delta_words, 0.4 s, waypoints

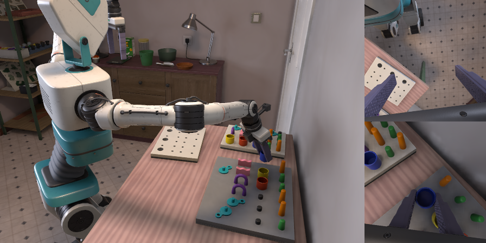R 335 664 1013, 42 89 19, 42 0 -91, 39. L -304 341 1386, 0 100 0, -56 0 83, 128. Camera 1555, 0 45 89, 100 0 0

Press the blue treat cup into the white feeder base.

R left 50 up 43 away 45 ccw 2 close 39 L right 0 tipaway 0
